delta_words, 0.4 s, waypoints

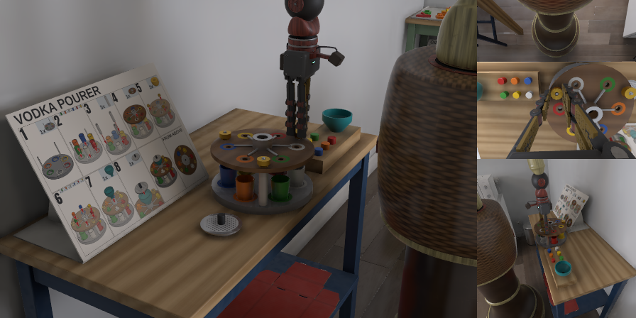R 137 488 1272, 0 100 0, -48 0 -88, 26. Camera 1448, 0 41 91, 100 1 0

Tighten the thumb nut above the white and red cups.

R left 1 tipaway 1 cw 57 close 4
